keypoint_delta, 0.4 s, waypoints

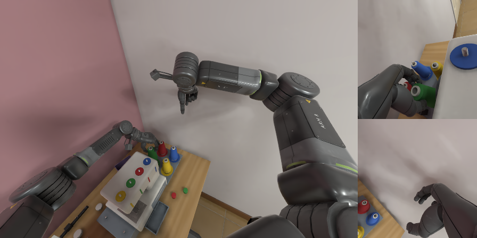R 23 306 453, 0 100 0, 18 0 98, 53, tips 15 13 125, 23 80 126, 7 80 126, -10 40 66, -21 39 59. L -165 597 427, 0 100 0, -95 0 -32, 34, tips 15 -21 124, 24 -70 126, 6 -70 125, -10 -42 56, -22 -41 51. Base. Camera 778, 0 64 77, 100 0 0

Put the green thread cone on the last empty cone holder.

R501500500497500496499500505t500500500i500500500m500500500r500500500l500500500 L500557499513499506486499497t501485497i499509498m500507498r500500500l500500500 B500500500
